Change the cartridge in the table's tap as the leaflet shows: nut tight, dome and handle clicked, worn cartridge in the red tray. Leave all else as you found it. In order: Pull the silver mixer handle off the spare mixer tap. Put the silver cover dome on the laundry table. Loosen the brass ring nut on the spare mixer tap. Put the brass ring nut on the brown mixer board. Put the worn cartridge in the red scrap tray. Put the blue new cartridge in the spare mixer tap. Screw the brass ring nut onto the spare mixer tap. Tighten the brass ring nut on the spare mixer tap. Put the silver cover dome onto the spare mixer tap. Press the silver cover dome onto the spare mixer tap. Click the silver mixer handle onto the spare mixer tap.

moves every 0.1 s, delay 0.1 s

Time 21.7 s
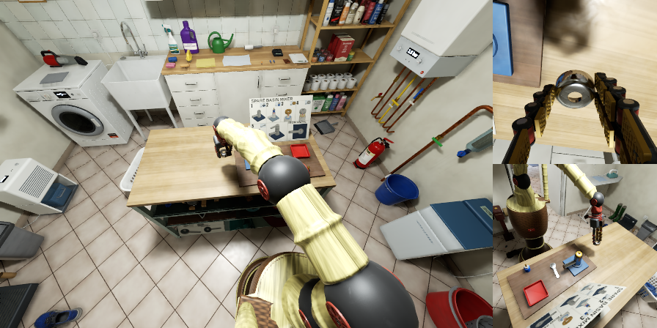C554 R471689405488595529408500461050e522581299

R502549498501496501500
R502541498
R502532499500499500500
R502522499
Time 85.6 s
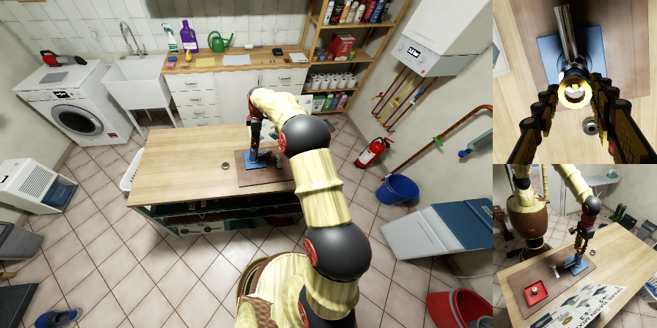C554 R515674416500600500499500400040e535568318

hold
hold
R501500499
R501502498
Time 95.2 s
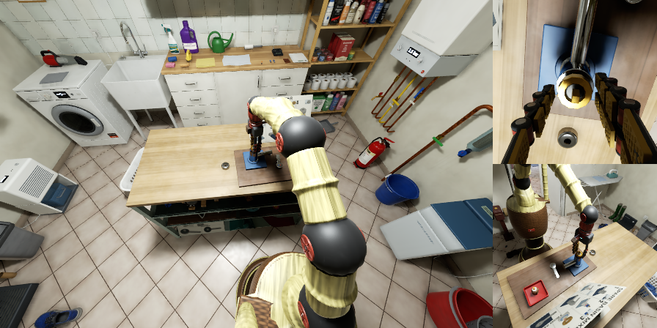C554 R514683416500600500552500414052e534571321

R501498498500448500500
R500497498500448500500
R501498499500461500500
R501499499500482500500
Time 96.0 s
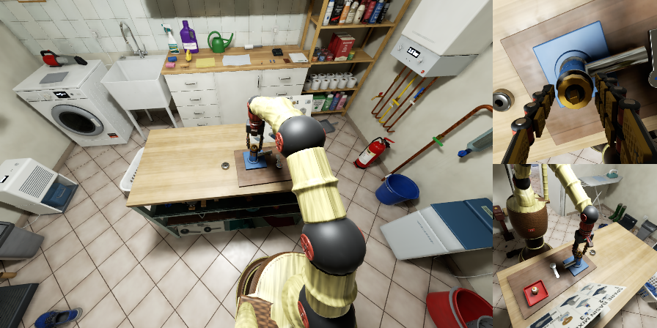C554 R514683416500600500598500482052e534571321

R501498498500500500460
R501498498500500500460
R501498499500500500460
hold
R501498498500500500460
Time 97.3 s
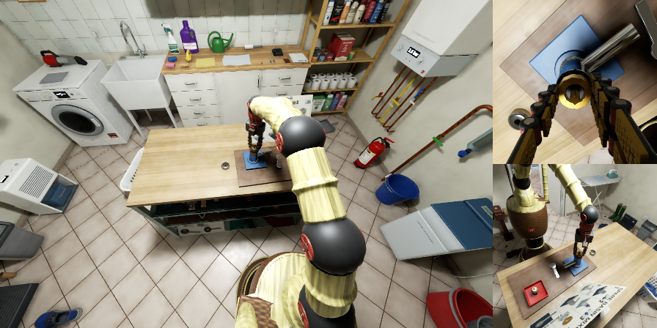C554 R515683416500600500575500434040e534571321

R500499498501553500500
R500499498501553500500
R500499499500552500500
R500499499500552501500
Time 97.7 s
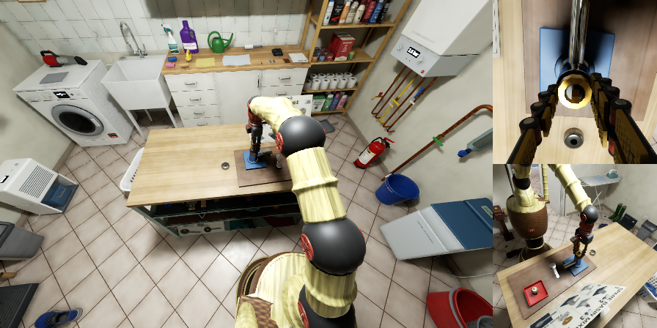C554 R514683416500600499507499400040e534571321

R500499499501552500500
R500499499501553500500
R500499499501553501500
R500499499501552500500
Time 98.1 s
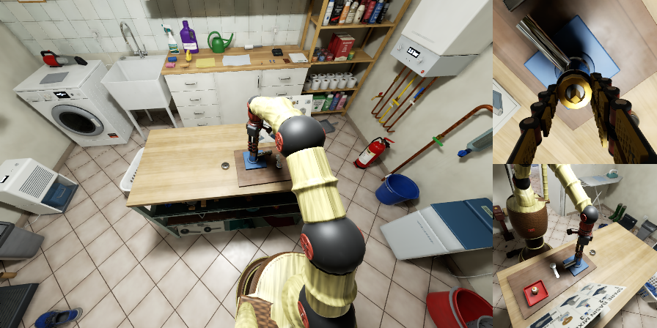C554 R514684416500600499434500425040e534571321

R500499499501552500500
R501499499501553500500
R501499500501553500500
R501499500501552500500
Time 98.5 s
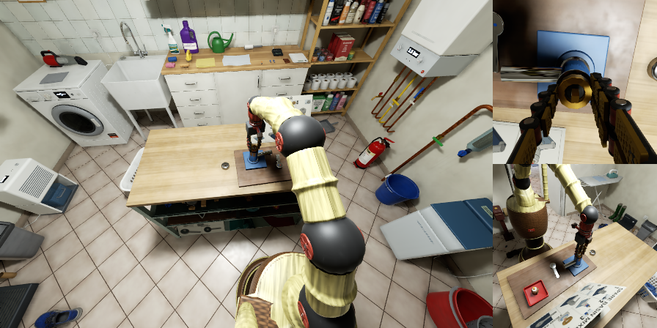C554 R514684416500600499400500493040e534571322

R501499500501552500500
R501499500501553500500
R501499499501553500500
R501499499501552499500
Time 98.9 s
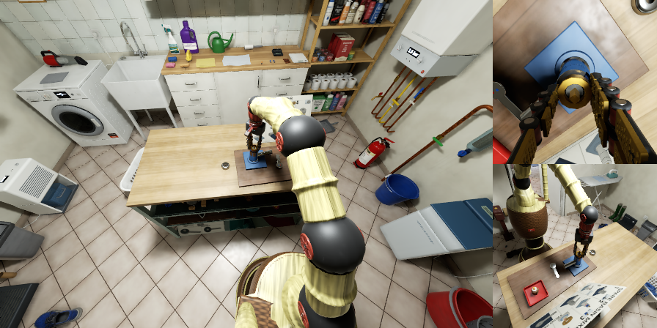C554 R514684416499600500425500566040e534571322

R501499499501552499500
R501499499501553500500
R502499499500553500500
R502499499500552500500
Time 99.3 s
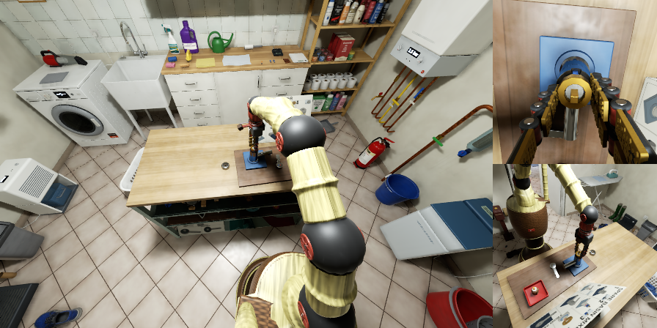C554 R514684416500600500493500600040e534571321

R502499499500552500500
R502499499500553500500
R502499498500553500500
R501499498500547500500
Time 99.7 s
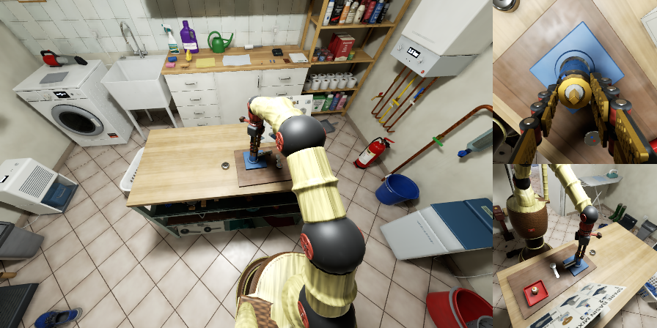C554 R515684416500600500566500575040e534571321

R501499498500528500500
R501499498500510500500
hold
hold
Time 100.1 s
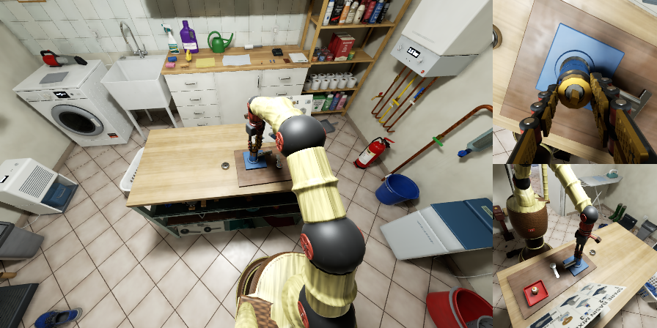C554 R514684416500600500583500556040e534571321

R501499498500500500512
hold
hold
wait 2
R501497499
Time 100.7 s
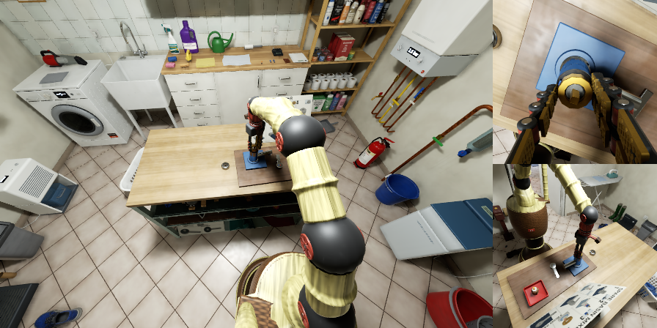C554 R514684415500600500583500556050e534571321

hold
hold
R501498499500494500500
R501498499500476500500
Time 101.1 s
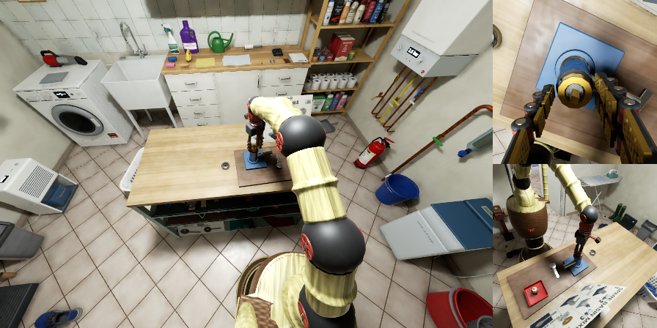C554 R515684416500600500578500562052e534571321

R501498499500457500500
R501497499500449500500
R501498498500448500500
R501498498500448500500
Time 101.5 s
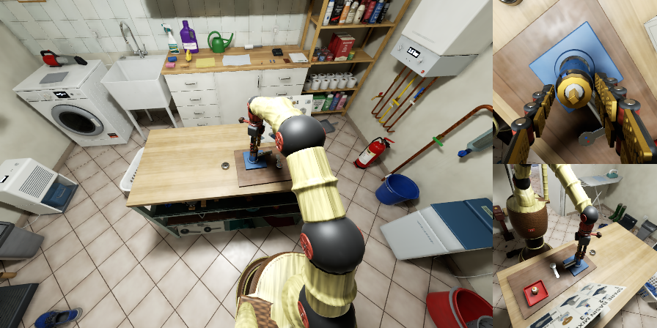C554 R515684416500600500524500597052e534571321

R501498499500447500500
R501498499500447500500
R501498499500448500500
R501498498500448500500
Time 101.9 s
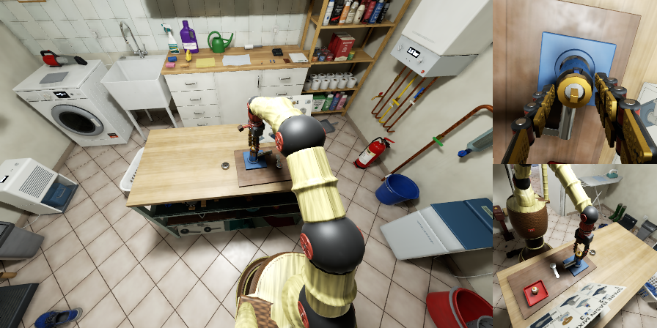C554 R515684416500600500448500586052e534571321

R501498498500448500500
R501498498500448500500
R501498499500448500500
R501498499500448500500
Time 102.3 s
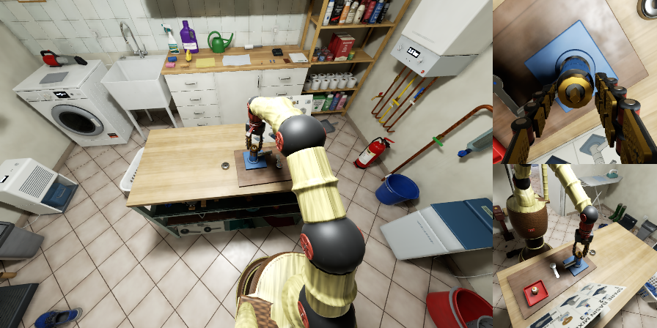C554 R515684416500600500403500524052e534570321

R501498499500447500500
R500498498500447500500
R500498498500448500500
R501498498500448500500
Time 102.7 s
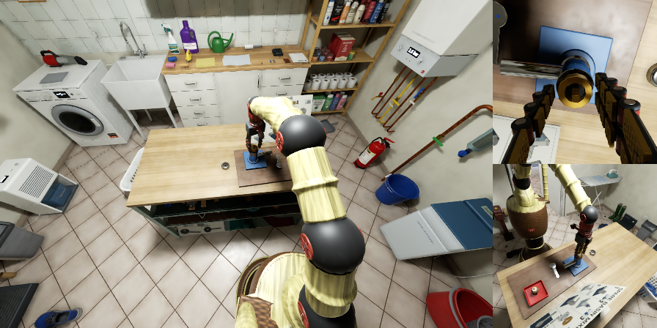C554 R514684416500600500414500448052e534570321

R501498499500448500500
R501499499500448500500
R501498499500448500500
R501498498500448500500
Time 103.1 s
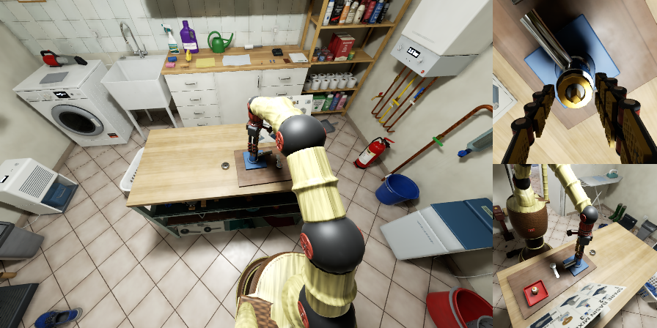C554 R515684416500600500485500401052e534570321

R501498498500447500500
R501498498500447500500
R501498499500448500500
R501498499501448500500
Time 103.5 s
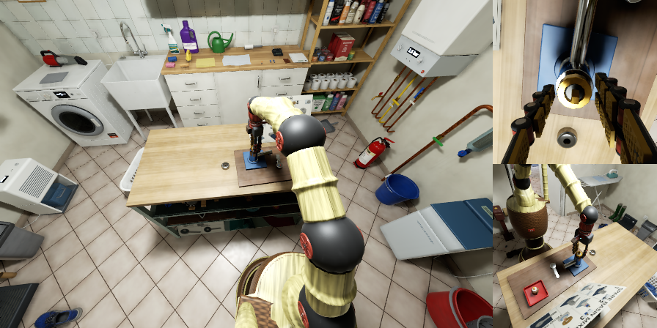C554 R515684416500600499552499414052e534570321

R500498499501448500500
R500498498500448500500
R501498498500453500500
R501498499500471500500
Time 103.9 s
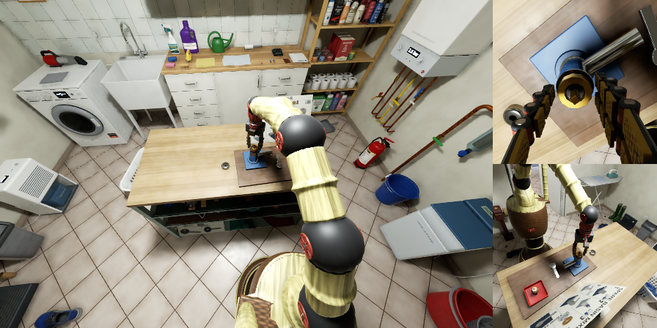C554 R514684416500600500596500473052e534570321

hold
hold
R501498498500500500460
R501498498500500500460
R501498499500501500460
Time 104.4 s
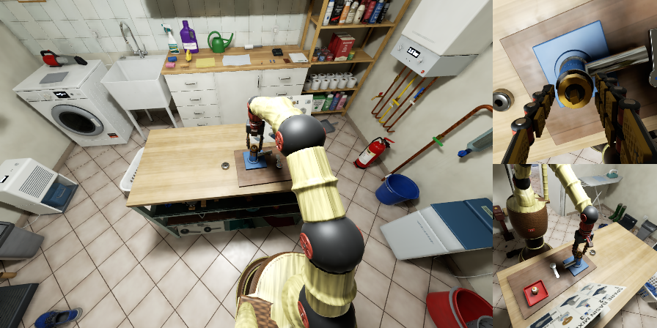C554 R515684416500600500598500482052e534570321

Re500510503
R501498499500500500460
R501498498500500500460
hold
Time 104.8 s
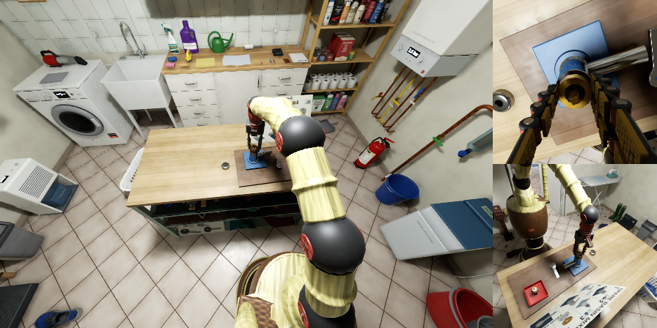C554 R515684416500600500598500481040e534571321

hold
hold
R501498498500513500500
R501498498500534500500
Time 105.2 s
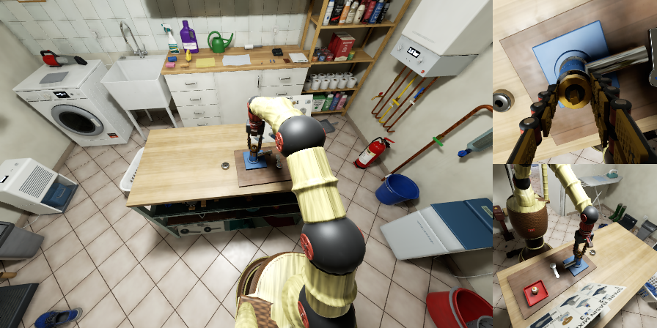C554 R515684416500600500597500474040e534571321

R501498498501548500500
R501498498501552500500
R500498498500553500500
R500498498500553500500
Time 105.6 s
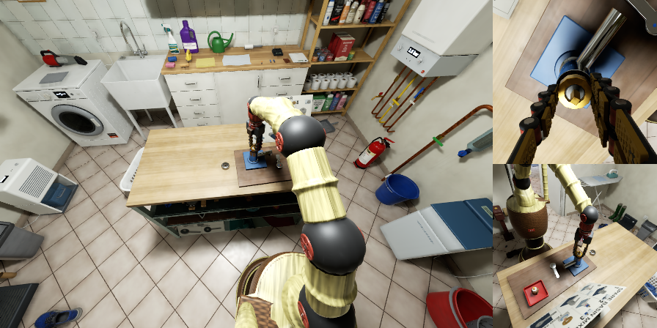C554 R515684416500600500553499415040e534571321

R500498499501552500500
R500498499501552500500
R500498499501553500500
R500498499501553500500
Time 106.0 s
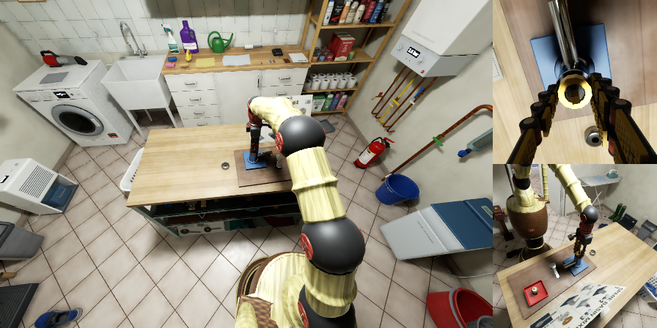C554 R514684416500600499477499403040e534571321

R500498499501552500500
R500498499501552500500
R500498499501552500500
R501498499501553500500
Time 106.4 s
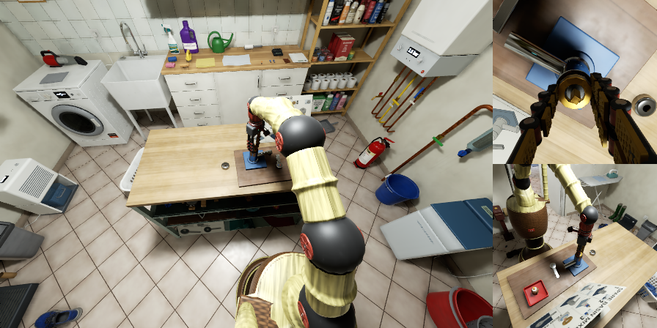C554 R514684416500600499415500447040e534571321

R501498499501553500500
R501498499501552500500
R501498499501552500500
R501498499501553500500
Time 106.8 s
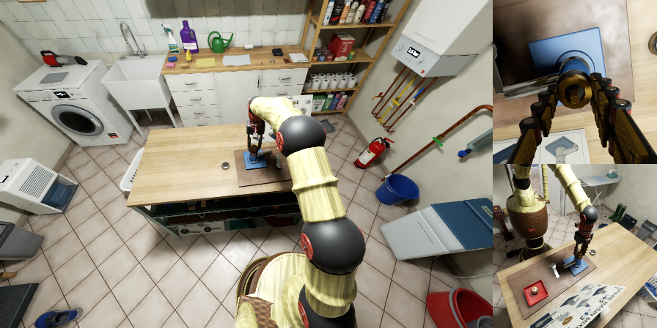C554 R514684416500600500403500522040e534571321

R501498499501553499500
R501498499500552499500
R501498499500552500500
R501498499500552500500
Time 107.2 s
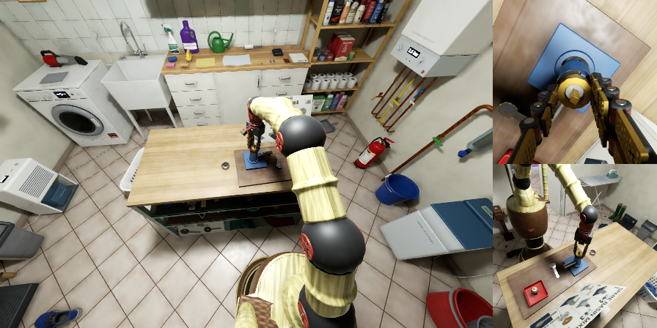C554 R514684416500600500447500585040e534571321

R501498499500553500500
R501498499500553500500
R501498499500552500500
R502498499500552500500
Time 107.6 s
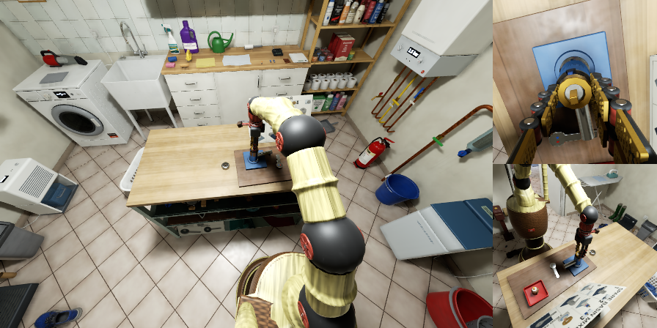C554 R514684416500600500522500597040e534571321

R502498499500553500500
R501498498500552500500
R501498498500539500500
R501498498500518500500
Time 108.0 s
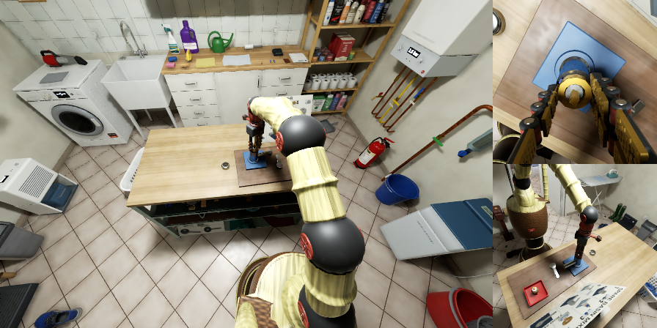C554 R514684416500600500582500557040e534571321

hold
hold
R501498498500500500512
hold
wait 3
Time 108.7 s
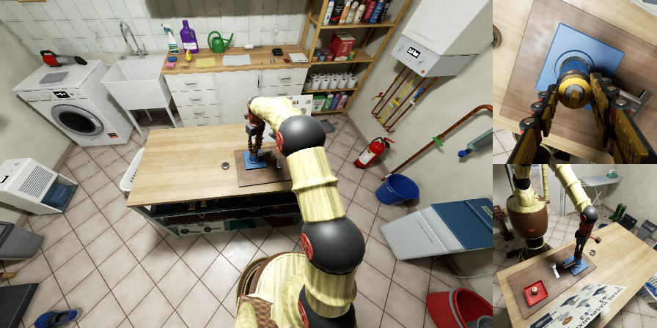C554 R514684416500600500583500556041e534570321

hold
hold
hold
R501498499500495500500
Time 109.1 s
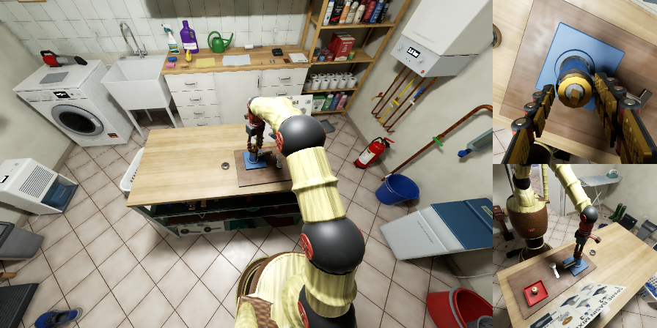C554 R514684416500600500583500556052e534571321

R501498499500476500500
R501498499500457500500
R501498499500449500500
R501498498500448500500
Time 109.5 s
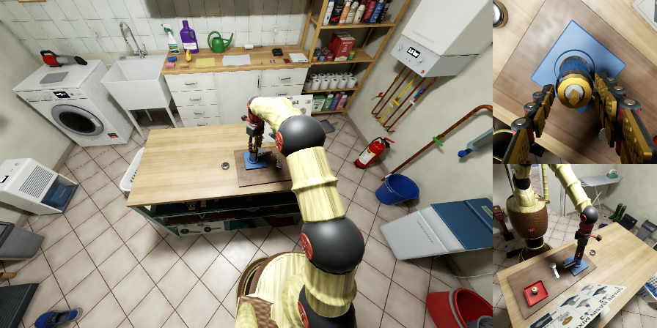C554 R514684416500600500551500586052e534571321

R501498498500448500500
R501498498500448500500
R501498499500447500500
R501498499500447500500
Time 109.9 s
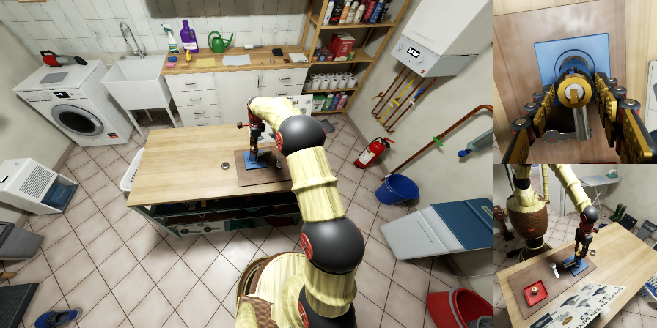C554 R515684416500600500476500597052e534571321

R501498499500448500500
R501498498500448500500
R501498498500448500500
R501498498500448500500
